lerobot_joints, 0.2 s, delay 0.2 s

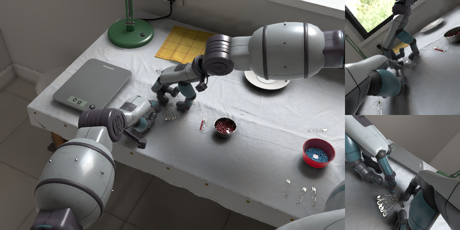R joints -8 88 29 106 70 -40 26, 664 -591 0, 3 3 -100, 100 -4 3, 12, tips 24 35 133, 26 81 135, 9 54 93. L joints 109 -7 -89 66 89 -36 -19, 702 -468 -8, 2 -27 -96, -10 96 -27, 0, tips 44 -95 117, 40 -134 151, 8 -50 80. Torso joints 290. Camera 283 187 877, 30 -61 -73, -89 -45 1
{"right_j1.pos": -8.0, "right_j2.pos": 87.7, "right_j3.pos": 29.3, "right_j4.pos": 105.6, "right_j5.pos": 69.6, "right_j6.pos": -39.8, "right_j7.pos": 26.3, "right_grip.pos": 10, "right_thumb_x.pos": 24.3, "right_thumb_y.pos": 35.3, "right_thumb_z.pos": 133.2, "right_index_x.pos": 26.4, "right_index_y.pos": 81.5, "right_index_z.pos": 135.2, "right_middle_x.pos": 8.7, "right_middle_y.pos": 54.3, "right_middle_z.pos": 92.8, "left_j1.pos": 108.9, "left_j2.pos": -7.4, "left_j3.pos": -88.5, "left_j4.pos": 65.5, "left_j5.pos": 88.7, "left_j6.pos": -35.5, "left_j7.pos": -19.0, "left_grip.pos": 0, "left_thumb_x.pos": 44.2, "left_thumb_y.pos": -95.5, "left_thumb_z.pos": 117.4, "left_index_x.pos": 40.0, "left_index_y.pos": -134.1, "left_index_z.pos": 150.5, "left_middle_x.pos": 7.5, "left_middle_y.pos": -49.7, "left_middle_z.pos": 80.0, "t1.pos": 289.6}

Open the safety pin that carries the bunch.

{"right_j1.pos": -8.2, "right_j2.pos": 87.9, "right_j3.pos": 29.0, "right_j4.pos": 105.4, "right_j5.pos": 69.8, "right_j6.pos": -39.4, "right_j7.pos": 26.3, "right_grip.pos": 10, "right_thumb_x.pos": 24.4, "right_thumb_y.pos": 34.8, "right_thumb_z.pos": 133.2, "right_index_x.pos": 26.4, "right_index_y.pos": 81.6, "right_index_z.pos": 135.2, "right_middle_x.pos": 8.7, "right_middle_y.pos": 54.3, "right_middle_z.pos": 92.3, "left_j1.pos": 109.4, "left_j2.pos": -8.3, "left_j3.pos": -89.4, "left_j4.pos": 64.4, "left_j5.pos": 88.2, "left_j6.pos": -36.6, "left_j7.pos": -18.2, "left_grip.pos": 0, "left_thumb_x.pos": 44.6, "left_thumb_y.pos": -95.6, "left_thumb_z.pos": 117.3, "left_index_x.pos": 38.8, "left_index_y.pos": -129.5, "left_index_z.pos": 151.6, "left_middle_x.pos": 7.5, "left_middle_y.pos": -49.7, "left_middle_z.pos": 79.9, "t1.pos": 289.4}
